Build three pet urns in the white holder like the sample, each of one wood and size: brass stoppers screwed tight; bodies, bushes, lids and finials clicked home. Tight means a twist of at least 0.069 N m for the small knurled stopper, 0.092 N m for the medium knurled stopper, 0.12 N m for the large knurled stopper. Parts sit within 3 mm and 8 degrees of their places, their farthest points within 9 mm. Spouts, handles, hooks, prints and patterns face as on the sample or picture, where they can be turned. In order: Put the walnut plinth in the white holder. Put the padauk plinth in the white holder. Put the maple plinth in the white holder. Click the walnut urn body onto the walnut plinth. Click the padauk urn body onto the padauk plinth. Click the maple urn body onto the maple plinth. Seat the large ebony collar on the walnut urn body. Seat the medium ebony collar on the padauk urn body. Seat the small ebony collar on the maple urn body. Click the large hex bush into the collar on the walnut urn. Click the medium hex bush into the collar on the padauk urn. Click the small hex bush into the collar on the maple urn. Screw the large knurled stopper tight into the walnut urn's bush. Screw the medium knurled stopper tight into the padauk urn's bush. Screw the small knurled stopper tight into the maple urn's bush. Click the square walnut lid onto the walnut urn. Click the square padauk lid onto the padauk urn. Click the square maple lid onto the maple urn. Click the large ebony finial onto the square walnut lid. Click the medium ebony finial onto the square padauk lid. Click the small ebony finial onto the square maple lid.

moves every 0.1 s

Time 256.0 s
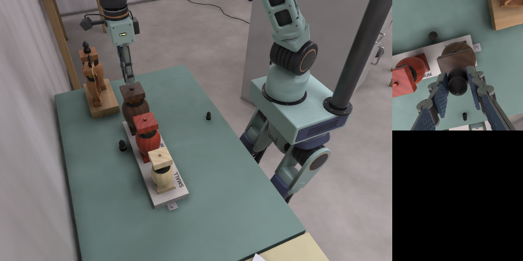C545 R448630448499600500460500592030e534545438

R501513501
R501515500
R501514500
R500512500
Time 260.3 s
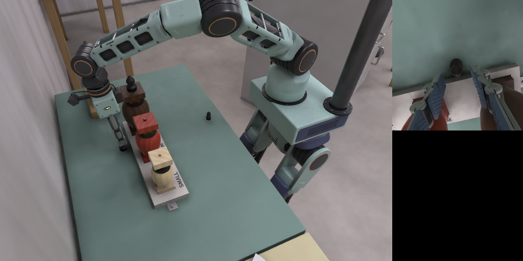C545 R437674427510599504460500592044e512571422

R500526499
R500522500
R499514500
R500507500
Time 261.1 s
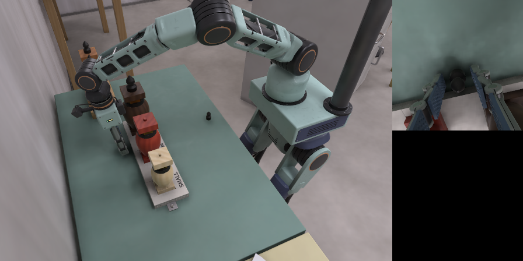C545 R437683426510599504460500592042e509575421

hold
hold
hold
hold
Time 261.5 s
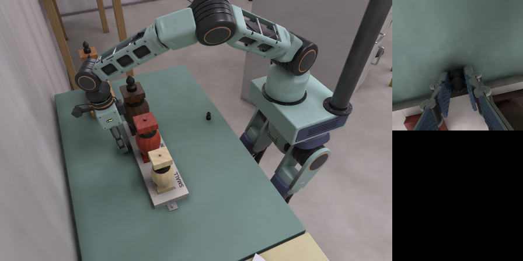C545 R437683426510599504460500592023e509575421

hold
hold
R500490500
R500478500
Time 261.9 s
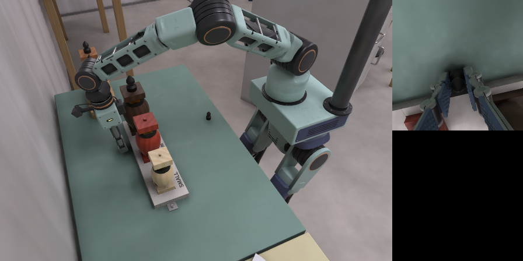C545 R437682426510599504460500592023e509574421

R500463500
R500454500e512483503
R501449500e512483503
R503447498e513483505
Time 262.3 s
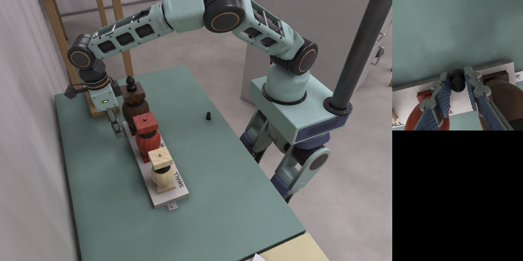C545 R437663426509599504460500592023e514567423

R508449496e515482505
R514451494
R524456489
R532464487
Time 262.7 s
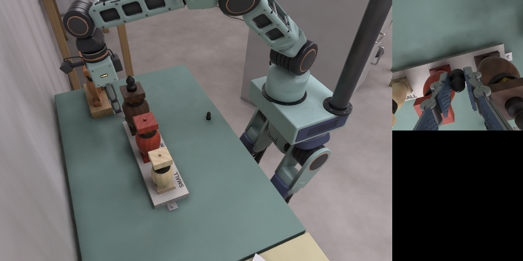C545 R441644424509599504460500592023e523557425

R537475484
R537485484
R529492487
R519497492
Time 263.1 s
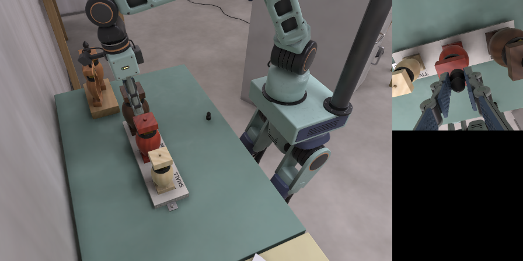C545 R458634417509600504460500592023e537548427

R509500496
hold
hold
hold
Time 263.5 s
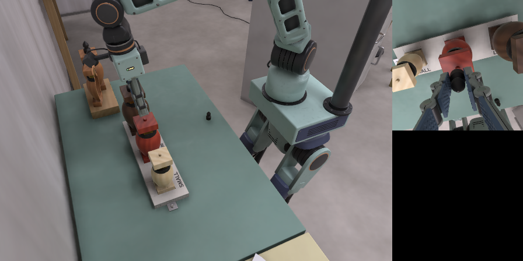C545 R461634416510599504460500592023e539547427

R501507501
R502513501
R502515501
R501513500
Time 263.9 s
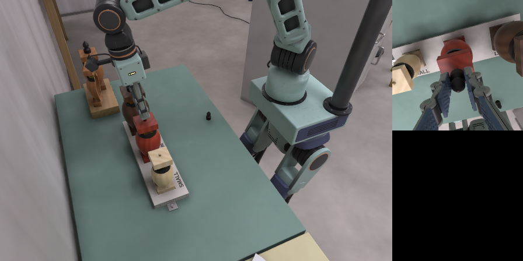C545 R461638417510599504460500592023e539547427

R500512500
R500510500e499503494
R500509500
R500508500
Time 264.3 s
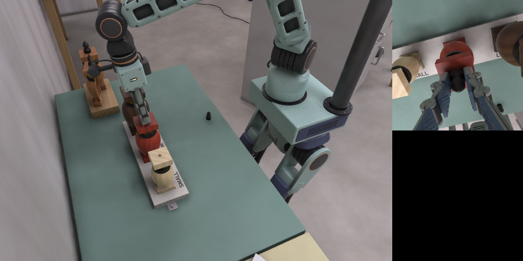C545 R461642417510599504460500592023e538548425

R500509500
hold
hold
R500505500
R500501500501500500514
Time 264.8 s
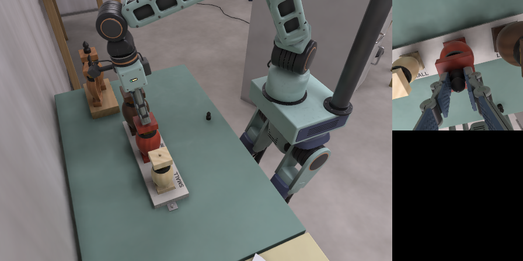C545 R461642417510599504460500592023e538548425

hold
R500500500500500500500
R500499500
hold
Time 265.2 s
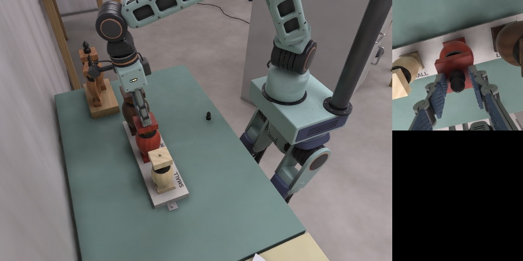C545 R461642417510599504460500592037e538548425

hold
R500491500
R501481500
R504478502
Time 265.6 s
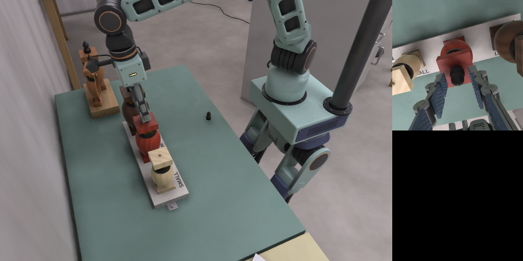C545 R462637417510599504460500592037e539547426

R509481504
R519495508
R530510513
R538520517
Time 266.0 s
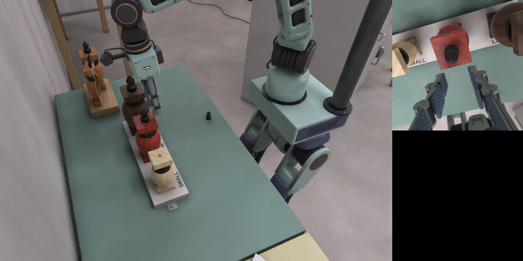C545 R471637421509599504460500592037e546542431

R541523520
R541524522
R540524525
R536524528
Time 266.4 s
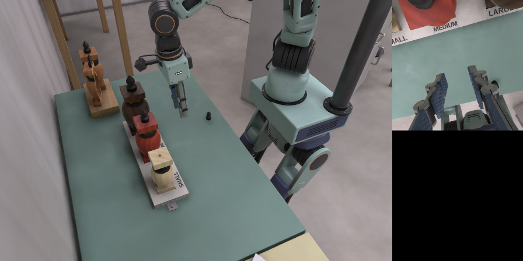C545 R487646430509599504460500592037e556535443

R533525531
R530525535
R527524538
R524524540
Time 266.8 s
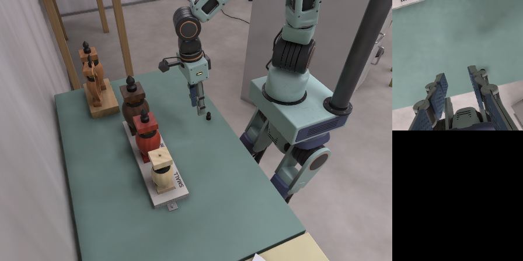C545 R500657445509599504460500592037e561533454

R521524540
R519523537
R517523534
R510520522
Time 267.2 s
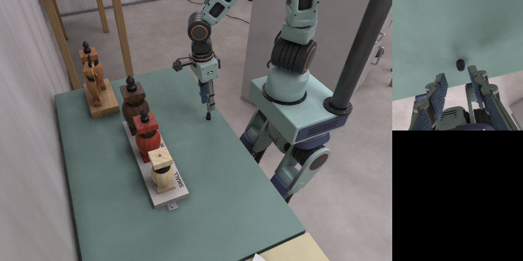C545 R509669463510599504460501592037e560533456

R504516510e487504483
R501509503
R500503500
hold
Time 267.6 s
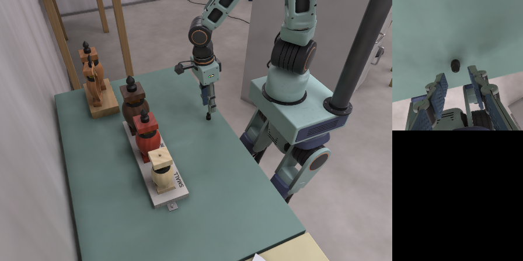C545 R510672464510599504460500591037e557534452

hold
hold
hold
R499507499
R497515497
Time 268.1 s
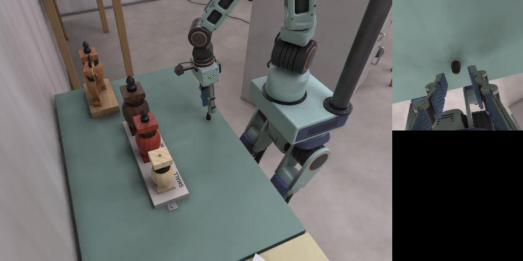C545 R510674464510599504460500591037e556534450

R497521497
R499522499
R501518501
R501512501
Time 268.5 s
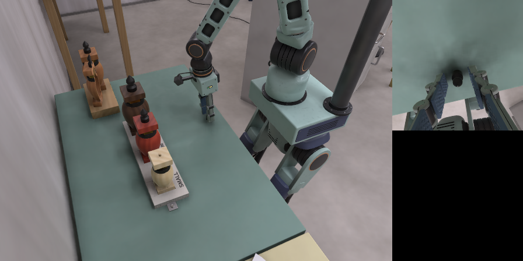C545 R509683463510599505460500591037e546538443

R500506500
hold
hold
R500500500500500501471
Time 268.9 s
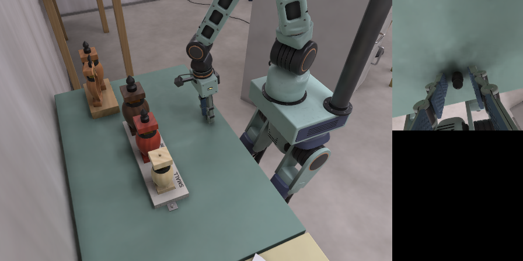C545 R509683463510599505460500591037e544539443

R500500500
hold
hold
hold
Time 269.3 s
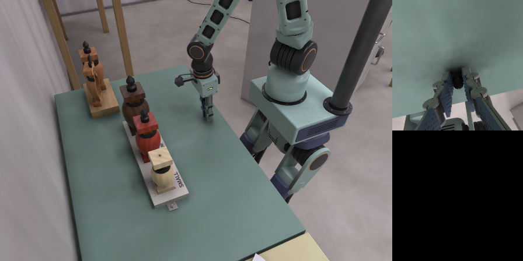C545 R509683463509599505460500591017e545539443

hold
hold
hold
R500491499
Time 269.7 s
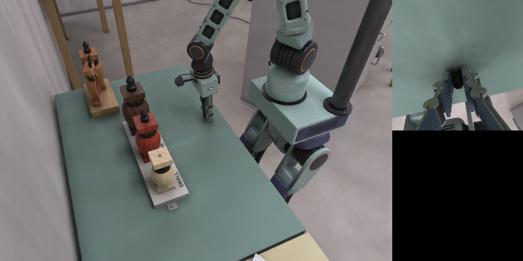C545 R509683463509599505460500592016e545539443

R498481496
R493475486
R488474475
R484475466
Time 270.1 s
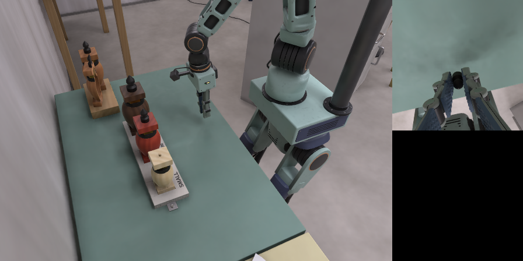C545 R505672456509599505460499591016e554535447

R482477461
R480477458
R480477458
R481478459e500504483
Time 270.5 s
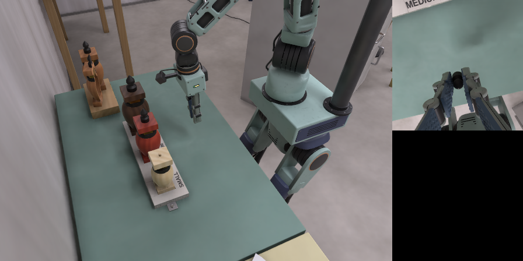C545 R497662438509599505460499592016e557535444

R481479459e498505481
R480478458
R480478459
R481478459
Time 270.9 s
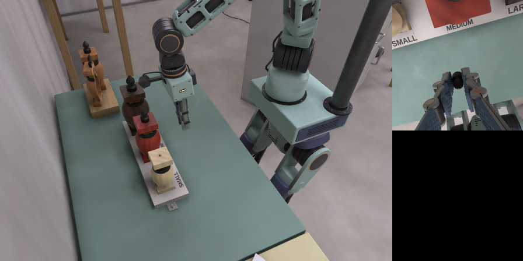C545 R490654422509599505460499592016e556538436

R481478459
R480478459
R480478459
R480478460
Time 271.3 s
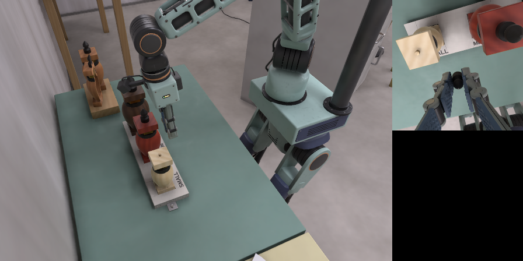C545 R481644403509599505460499592016e552542427

R481480461
R484484466
R487489473e490514483
R492499484
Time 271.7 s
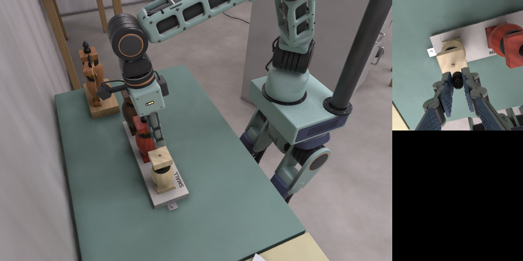C545 R474636387509599505460499592016e547548418

R496507493
R498506498
hold
hold
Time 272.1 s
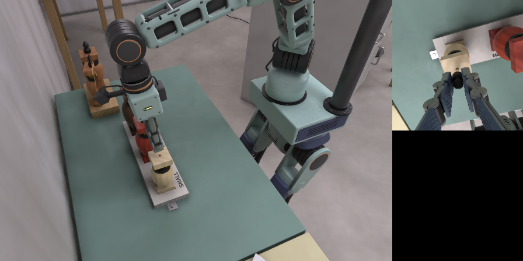C545 R473638386509600504460500592016e546550417

R501507500
R502513500
R501515500
R501513500
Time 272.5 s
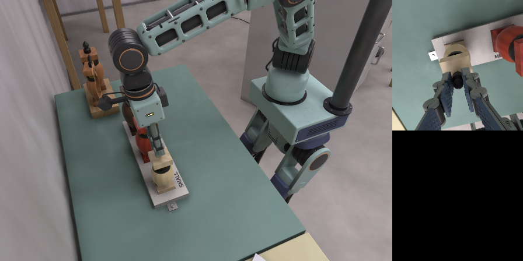C545 R474643386509599504460500592016e546550416

R500512500
R500511500
R500509500
R500508500
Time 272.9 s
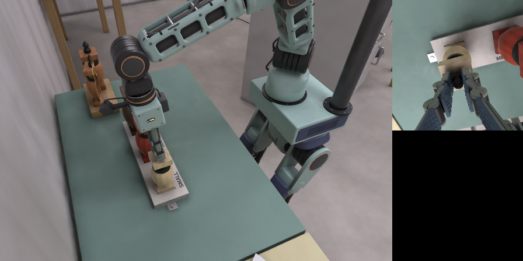C545 R474646386509600504460500592016e545551415

R500508500500500499500
hold
hold
R500504500
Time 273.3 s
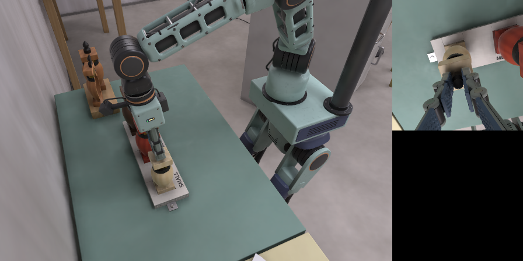C545 R474646387509599504460500592016e545551415

R500501500501500500513
hold
R500500500
hold
